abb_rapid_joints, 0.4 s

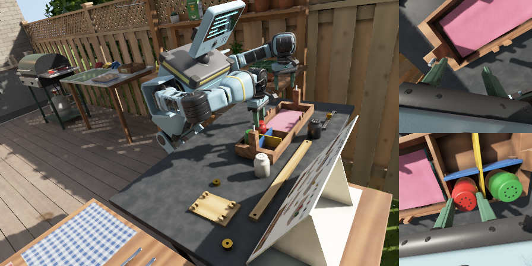R joints 130 26 -88 104 97 -93 78, 479 -78 903, 0 0 -100, 0 -100 0, 42. L joints 134 45 -81 109 103 -103 20, 478 209 969, 0 1 -100, -71 -70 0, 70. Torso joints 317. Base. Camera 966 -983 1425, -61 64 -47, 77 62 -17
T_ROB_R: MoveAbsJ [130.1,26.2,-88.0,104.5,97.1,-93.4,78.4], vmax, fine, tool0;
T_ROB_R: g_MoveTo 42.5;
T_ROB_L: MoveAbsJ [133.9,45.2,-81.4,108.8,102.8,-103.3,20.3], vmax, fine, tool0;
T_ROB_L: g_MoveTo 69.7;
Set_torso [316.8];
Set_base [0.0,0.0,0.0];

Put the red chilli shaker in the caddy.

T_ROB_R: MoveAbsJ [129.5,26.2,-88.3,104.6,96.6,-93.0,78.5], vmax, fine, tool0;
T_ROB_R: g_MoveTo 36.7;
Set_base [-0.1,0.0,0.0];
